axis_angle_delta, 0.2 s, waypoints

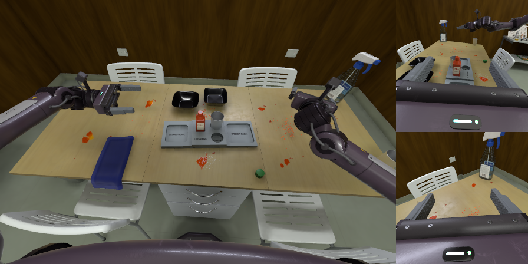R 619 -391 221, 83 -47 -29, -50 -87 0, 110. L 582 255 217, 6 -100 0, -100 -6 0, 110. Base. Camera 132 4 611, 61 3 -79, 4 -100 0

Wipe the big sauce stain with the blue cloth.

right position: 0.0 0.0 0.0; rotation: 0.05 -1.00 0.07 0.1
left position: 0.0 0.0 0.0; rotation: 0.08 -0.82 0.57 0.5
base: 6.1 1.4 -0.5
